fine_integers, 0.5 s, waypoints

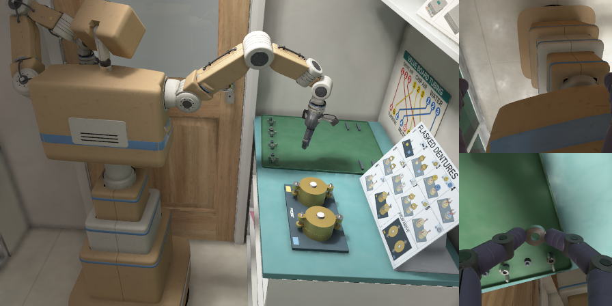R 52 -717 109, 3 7 -100, -93 36 0, 16, tips 0 -17 146, 0 16 146. L 185 129 172, 0 0 -100, 0 -100 0, 126, tips 0 75 146, 0 -74 147. Base. Camera -1175 -480 895, 82 3 -57, 7 -100 4
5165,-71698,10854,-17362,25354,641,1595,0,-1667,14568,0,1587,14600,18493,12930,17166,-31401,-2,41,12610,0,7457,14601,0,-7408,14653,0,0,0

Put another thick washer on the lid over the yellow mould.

-11395,-77393,12411,-21210,22265,873,131,0,-1027,14362,0,733,14282,18480,12925,17169,-31390,2,35,12610,0,7458,14600,0,-7410,14652,25,-1,1
